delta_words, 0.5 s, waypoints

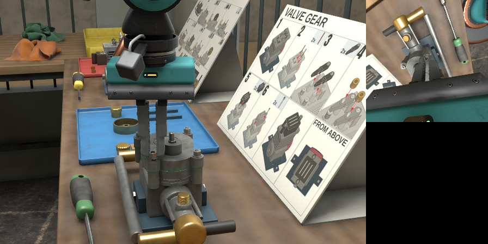R -41 254 595, 0 100 0, -100 0 -1, 9. Camera 373, 0 35 94, 100 0 0

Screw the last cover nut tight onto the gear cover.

R right 6 down 2 near 4 cw 73 close 9
